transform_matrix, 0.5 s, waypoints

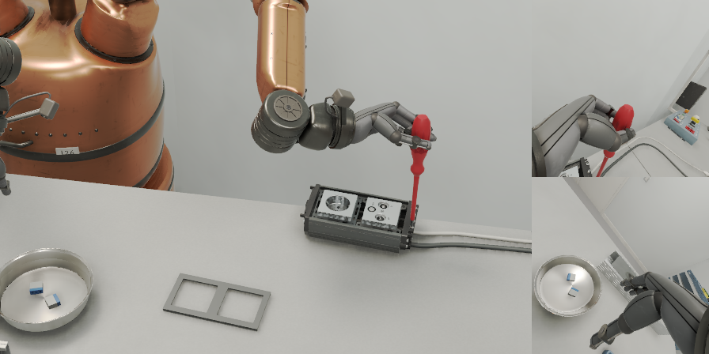R 595 112 143, 0 0 -100, 100 0 0, 81, tips 13 -10 103, 18 89 104, 3 90 105, -11 90 102. L 424 712 217, 29 91 -29, 95 -30 0, 3, tips 16 -28 103, 14 -50 104, 6 -38 56, -9 -34 52. Camera 1452 640 987, -76 -12 -64, -16 99 0
right matrix: 0.000 1.000 0.000 0.595 1.000 0.000 0.001 0.112 0.001 0.000 -1.000 0.143; gripper: 0.081; thumb: 0.013 -0.010 0.103; index: 0.018 0.089 0.104; middle: 0.003 0.090 0.105; ring: -0.011 0.090 0.102
left matrix: 0.085 0.955 0.286 0.424 0.275 -0.298 0.914 0.712 0.958 0.001 -0.288 0.217; gripper: 0.003; thumb: 0.016 -0.028 0.103; index: 0.014 -0.050 0.104; middle: 0.006 -0.038 0.056; ring: -0.009 -0.034 0.052

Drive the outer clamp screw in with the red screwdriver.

right matrix: 0.000 1.000 0.001 0.595 1.000 0.000 0.000 0.113 0.000 0.001 -1.000 0.142
left matrix: 0.219 0.645 0.732 0.427 0.186 -0.764 0.618 0.714 0.958 0.001 -0.287 0.208; gripper: 0.000; thumb: 0.017 -0.065 0.082; index: 0.021 -0.015 0.081; middle: 0.006 -0.038 0.053; ring: -0.009 -0.034 0.050
